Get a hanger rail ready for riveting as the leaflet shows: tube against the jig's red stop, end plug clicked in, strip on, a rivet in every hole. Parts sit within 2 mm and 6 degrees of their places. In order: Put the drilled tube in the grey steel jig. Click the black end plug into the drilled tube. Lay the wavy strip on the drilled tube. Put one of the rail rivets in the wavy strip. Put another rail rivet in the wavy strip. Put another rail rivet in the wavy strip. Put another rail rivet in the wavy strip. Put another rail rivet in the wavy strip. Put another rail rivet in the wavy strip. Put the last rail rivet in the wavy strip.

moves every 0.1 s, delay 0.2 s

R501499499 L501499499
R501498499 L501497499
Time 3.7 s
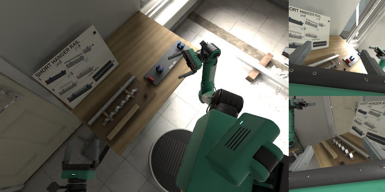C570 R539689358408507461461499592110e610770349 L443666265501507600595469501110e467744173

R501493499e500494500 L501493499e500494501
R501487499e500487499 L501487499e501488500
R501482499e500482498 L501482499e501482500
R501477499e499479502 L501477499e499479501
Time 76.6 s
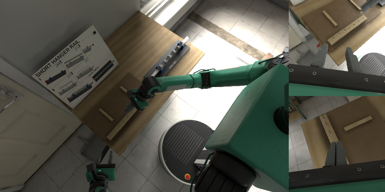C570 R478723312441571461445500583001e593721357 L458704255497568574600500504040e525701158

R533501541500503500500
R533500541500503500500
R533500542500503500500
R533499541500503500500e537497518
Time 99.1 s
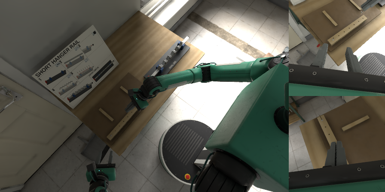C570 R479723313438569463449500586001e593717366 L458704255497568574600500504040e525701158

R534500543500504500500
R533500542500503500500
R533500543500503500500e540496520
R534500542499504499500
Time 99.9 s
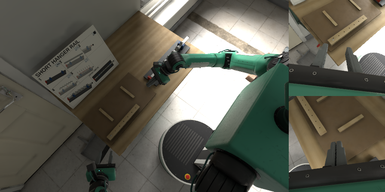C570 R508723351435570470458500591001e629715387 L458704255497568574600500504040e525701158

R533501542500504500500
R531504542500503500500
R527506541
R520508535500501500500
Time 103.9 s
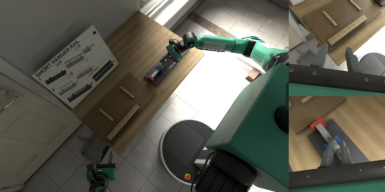C570 R529731391433570475465500594016e658702397 L458704256497568574600500504040e525701158

R472494456500497500500e465520489
R470497454500496501500
R470498454500496501500
R471499454500497500500
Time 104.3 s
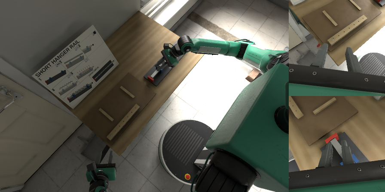C570 R519726376434570472462501592020e648706396 L458704255497568573600500504040e525701158

R471499454500497500500
R471499454500497501500
R471498454500497501500
R471498454500496500500
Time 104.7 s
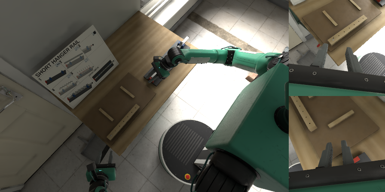C570 R505726356435569469457501590020e631713389 L458704255497568573600500504040e525701158

R471498455500496500500
R470499454500497500500
R471499454500497501500
R472498455500497501500e463503472
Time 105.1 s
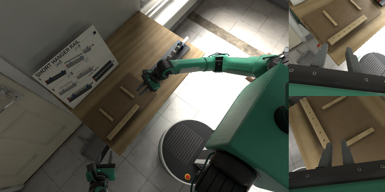C570 R491726336437569465452501588020e613716381 L458704255497568573600500504040e525701158

R471498454500497501500e462501470
R471498455500497501500e462497471
R471499455500496500500e463495471
R471499455500496500500
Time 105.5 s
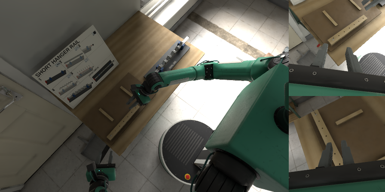C570 R478726316438569462448500586020e596718369 L458704255497568574600500504040e525701158

R471499455500497501500
R471502455500498501500
R472509459500498500500
R474515462e471483479
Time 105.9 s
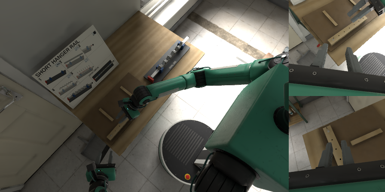C570 R464727296440569459444500583020e581715356 L458704255497568574600500504040e525701158

R479517471e476481491
R486515482500500501500e482484496
R494508493e491491498
hold
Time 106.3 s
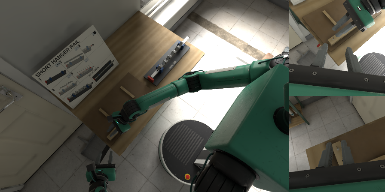C570 R453733281441569458442500582020e568708346 L457704255497568574600500504040e525701158

hold
hold
hold
hold
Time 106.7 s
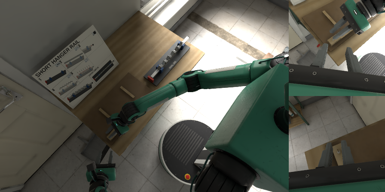C570 R452734280441569458442500582020e567706346 L458704255497568574600500504040e525701158

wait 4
R501506500
R501512499
R502514498
R501512499
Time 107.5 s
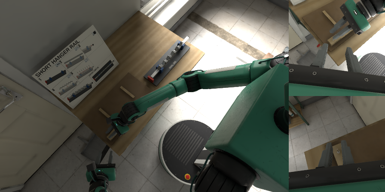C570 R452736280441569458442500582020e567706346 L458704255497568574600500504040e525701158

hold
R502501500
hold
R502499501500500500480
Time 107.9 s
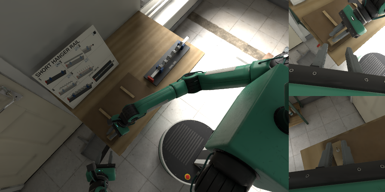C570 R452741279441569458442500582020e567707345 L458704255497568574600500504040e525701158

hold
hold
hold
hold
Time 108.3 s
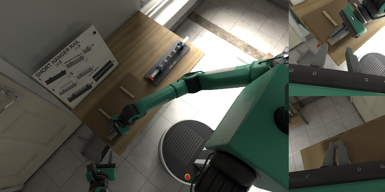C570 R452741280441569458442500582001e568707345 L458704255497568574600500504040e525701158

hold
R501488500
R501476500
R503465502
R506461506
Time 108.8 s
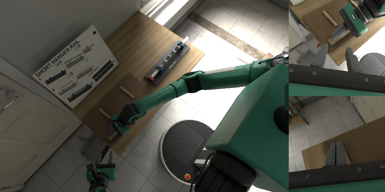C570 R452738280441569458442500582001e567707345 L458704255497568574600500504040e525701158

R516470519500502500500
R526482533500503500500
R532493541499503500500
R534497543499503500500
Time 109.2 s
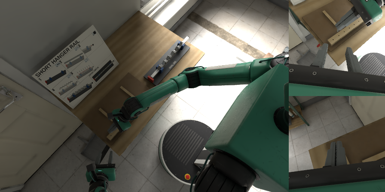C570 R456724285440569460444500583001e567705352 L457704255497568574600500504040e525701158

R534500543500503500500e535512530
R534501542500504500500
R534501542500504500500
R534501542500503500500
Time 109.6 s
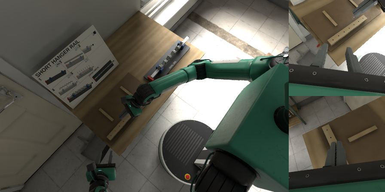C570 R471723304438569462448500585001e581710366 L458704255497568574600500504040e525701158

R534501543500503499500
R534500543500504499500
R533500541500504500500
R533500542500503500500
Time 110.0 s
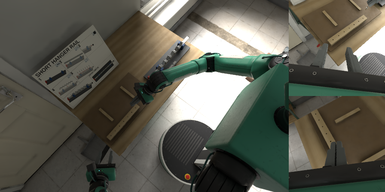C570 R485723322436569466453500588001e598712379 L458704255497568574600500504040e525701158

R533500541500503500500
R533500542500504500500
R534500542500504500500
R533500542500503500500
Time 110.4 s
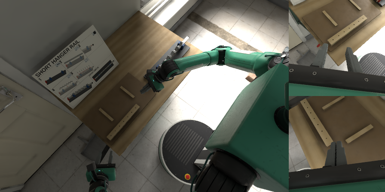C570 R499723341434569470458500591001e616710390 L458704255497568574600500504040e525701158

R533500543500503500500
R532500542500503500500
R531504541500503500500
R527507540
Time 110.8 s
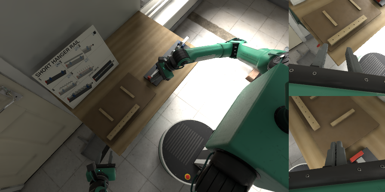C570 R513723359433569473463500593001e635705398 L458704255497568574600500504040e525701158

R519508532499501500500
R512507523
R506505513
hold
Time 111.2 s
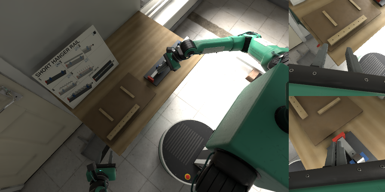C570 R523726375432568474465501594001e651697403 L458704256497568574600500504040e525701158

hold
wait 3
R501499498
hold
hold
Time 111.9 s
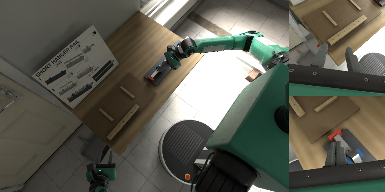C570 R524727377432569474465501594001e653696403 L458704256497568574600500504040e525701158

hold
R498500509501500500500
R495501517
R495502516
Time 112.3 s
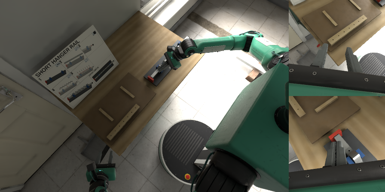C570 R524727377432569474465501594001e653696403 L458704255497568574600500504040e525701158

R497503510
R499504505
R500505501
R501505500
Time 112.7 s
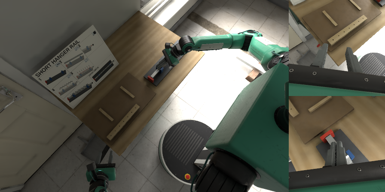C570 R522729383432569475465500594001e652695404 L458704256497568573600500504040e525701158

R501504500
R501504500
R501505499
R501507499
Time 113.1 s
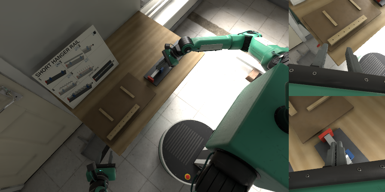C570 R522731383432569475465500594001e652696403 L458704255497568574600500504040e525701158

R501508500
R501506500
hold
hold
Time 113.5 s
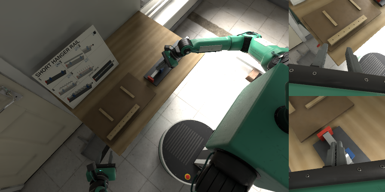C570 R522734383432569475465500594001e652697403 L458704255497568574600500504040e525701158

hold
R501499499500500500513
hold
hold
hold
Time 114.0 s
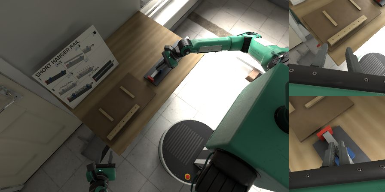C570 R522735383432569475465500594014e652697403 L458704255497568574600500504040e525701158

R501493500
R501481500
R502467500
R504456500
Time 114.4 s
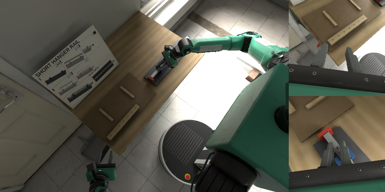C570 R522733383432569475465500594014e652697403 L458704256497568574600500504040e525701158

R514455502500499500536
R528461505500497500500
R540469507500495500500
R547475507500494500500
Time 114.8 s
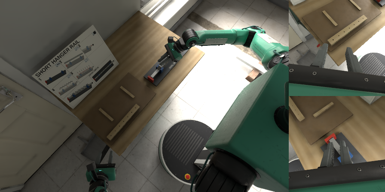C570 R525715383432569474464500593024e653691407 L458704255497568574600500504040e525701158

R548479507499494500500
R547480508499495501500
R541483506500495501500
R531487504500496500500
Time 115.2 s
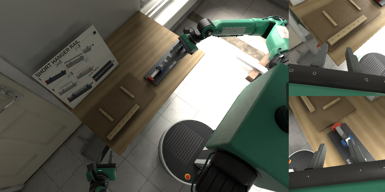C570 R545704387434569469457500590050e671676410 L458704256497568574600500504040e525701158

R519491503
R509496501
R502499500500499500500
hold
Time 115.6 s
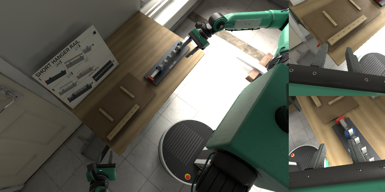C570 R557699388435569466453500588050e684661408 L458704256497568574600500504040e525701158

hold
hold
hold
hold
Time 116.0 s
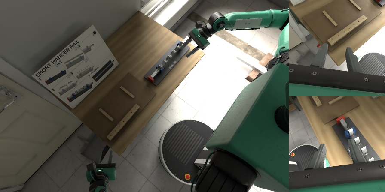C570 R556699389436569466453500588050e685661408 L458704256497568573600500504040e525701158

hold
hold
hold
hold
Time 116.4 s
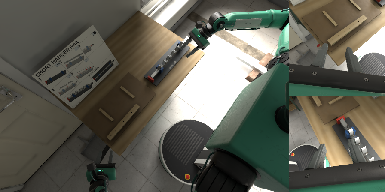C570 R556699389436569466453500588050e685661408 L458704256497568573600500504040e525701158

hold
hold
hold
hold
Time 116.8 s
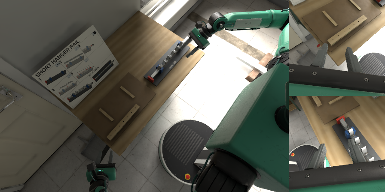C570 R556699389436569466453500588050e685661408 L458704256497568573600500504040e525701158

done
